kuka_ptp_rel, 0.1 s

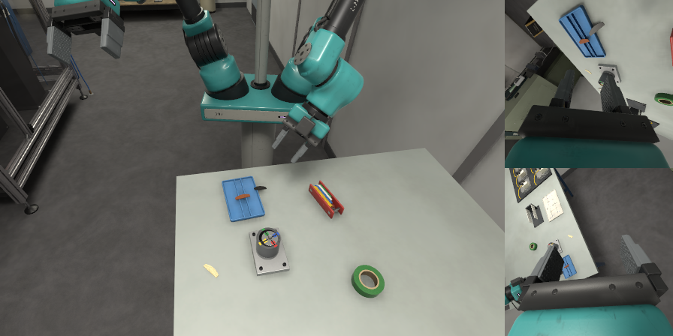R joints -4 5 118 -72 13 -111, 622 -310 1229, 79 5 -61, -7 -98 -18, 94. L joints -16 30 110 24 19 -30, 597 71 994, 34 -53 -78, 43 82 -38, 45. Camera 1094 2 1431, -70 -2 -71, -4 100 2

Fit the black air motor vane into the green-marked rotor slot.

L: PTP_REL {A1 -0.95, A2 1.34, A3 -0.06, A4 -5.78, A5 1.05, A6 -2.14}
L: GRIP(44.5)
